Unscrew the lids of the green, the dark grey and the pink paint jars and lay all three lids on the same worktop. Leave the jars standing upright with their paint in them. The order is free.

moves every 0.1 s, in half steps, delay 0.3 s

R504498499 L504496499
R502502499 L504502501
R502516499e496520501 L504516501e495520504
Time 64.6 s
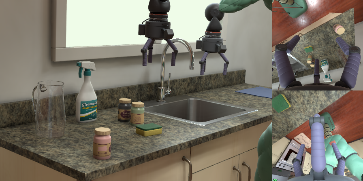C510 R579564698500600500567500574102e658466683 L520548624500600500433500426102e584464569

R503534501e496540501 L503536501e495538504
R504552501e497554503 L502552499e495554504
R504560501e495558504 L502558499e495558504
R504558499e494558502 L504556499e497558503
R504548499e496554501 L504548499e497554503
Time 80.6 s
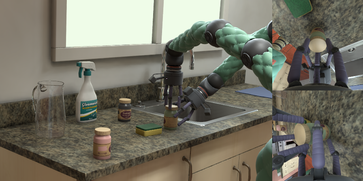C510 R549616724428564473499538592068e649517710 L544603722500600500430500572051e576519643

L499496498500360500500
L501496496501360502500
L501496496501360502500
L501496496500358500500
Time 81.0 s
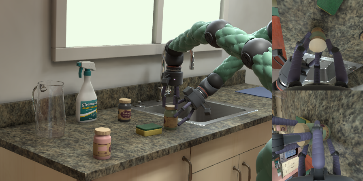C510 R549616724428564473499538592068e649517710 L544603722500600500401500486051e576520643

L499496498500358500500
L499496498500358500500
L499496498500360500500
L501496496500360500500
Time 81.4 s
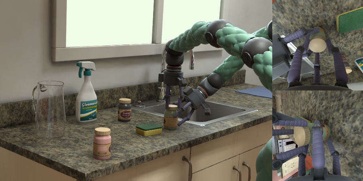C510 R549616724428564473499538592068e649517710 L544603722500600500443500418051e576520643

L501496496500360500500
L501496496500362500500
L499496496500376500500
L499496496500394500500
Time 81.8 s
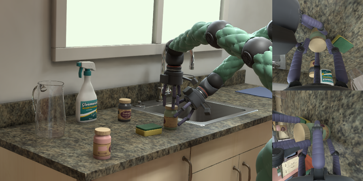C510 R549616724428564473499538592068e649517710 L544602722500600500522500402051e577520643

L499492496500418500500
L501488496500440500500
L501488497500464500500
hold
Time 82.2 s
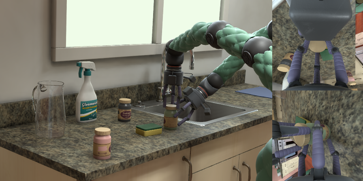C510 R549616724428564473499538592068e649516710 L544602722500600500576500435051e577521643

hold
hold
hold
hold
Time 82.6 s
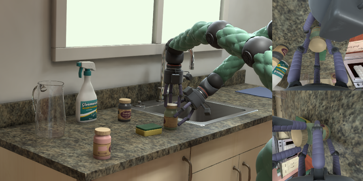C510 R549616724428564473499538593068e649517710 L544601722500600500591500459051e577520643

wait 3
L500478494
L499458484500502500500
L490442455502518499500
L480442420500538500500
R495488497 L467458385500568500500
R485480499 L461476359500592500500
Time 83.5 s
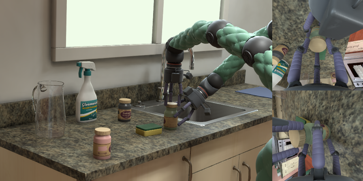C510 R549616724428564473499538592068e649517710 L544599722500600500591500458051e577519642

R465474503500504500500 L457490350497614499500
R446474507500508500500 L459496347497626499500
R430482510500512500500 L461500353497630499500
R420488511501516502500 L461506359498630501500
